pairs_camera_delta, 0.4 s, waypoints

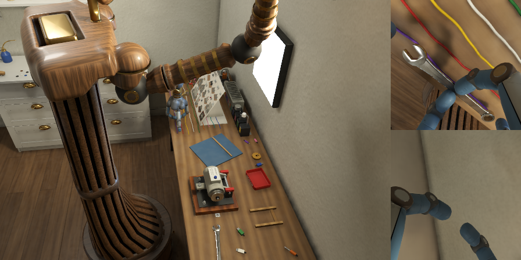R 397 -400 540, 74 5 -67, 62 -41 67, 25, tips 0 -22 163, 144 0 160, 0 22 163, -146 -1 157. L -120 -77 2111, -3 77 64, 99 -8 14, 6, tips 0 11 162, 115 0 177, 0 -14 164, -116 0 177. Base. Camera 2166, 2 -77 -64

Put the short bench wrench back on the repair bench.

R: position x=-1 y=+0 z=+0 grip=+1 thumb thumb_x=+0 thumb_y=-1 thumb_z=+0 index index_x=+2 index_y=+0 index_z=-2 middle middle_x=+0 middle_y=+0 middle_z=+0 ring ring_x=+0 ring_y=+0 ring_z=+0 | L: position x=+2 y=+19 z=+16 rotation rx=+0.1 ry=+0.2 rz=-0.2 grip=-6 thumb thumb_x=+0 thumb_y=-6 thumb_z=-4 index index_x=+0 index_y=+0 index_z=+0 middle middle_x=+1 middle_y=+15 middle_z=-12 ring ring_x=+0 ring_y=+0 ring_z=+0 | base forward=+0 left=+0 turn_left=+0.0
